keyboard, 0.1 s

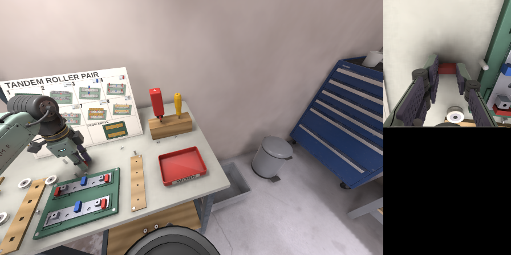R -407 460 308, -1 100 0, 45 1 -89, 25. Base. Head -18 43. Camera 487, 0 68 74, 100 0 0

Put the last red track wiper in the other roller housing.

> r8 s1 x9
